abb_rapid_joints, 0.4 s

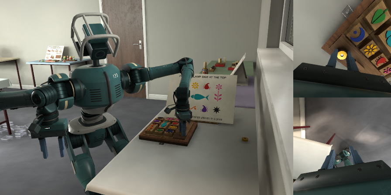R joints 110 69 -99 102 -81 99 -118, 430 -371 168, -1 0 -100, -50 -87 1, 46. L joints 111 57 -122 113 -85 73 115, 415 263 47, -1 0 -100, -89 46 1, 27. Torso joints 261. Base. Camera 1231 -543 580, -78 56 -29, 60 80 -4
T_ROB_R: MoveAbsJ [110.5,69.4,-98.8,101.6,-80.9,99.1,-118.0], vmax, fine, tool0;
T_ROB_R: g_MoveTo 45.8;
T_ROB_L: MoveAbsJ [111.1,56.8,-121.9,113.3,-84.5,73.0,114.8], vmax, fine, tool0;
T_ROB_L: g_MoveTo 26.9;
Set_torso [260.7];
Set_base [0.0,0.0,0.0];

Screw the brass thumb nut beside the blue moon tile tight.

T_ROB_R: MoveAbsJ [110.5,69.3,-98.8,101.4,-80.9,99.2,-118.0], vmax, fine, tool0;
T_ROB_L: MoveAbsJ [109.8,57.2,-120.4,113.0,-85.0,73.4,62.6], vmax, fine, tool0;
T_ROB_L: g_MoveTo 17.9;
Set_base [0.1,0.0,0.0];
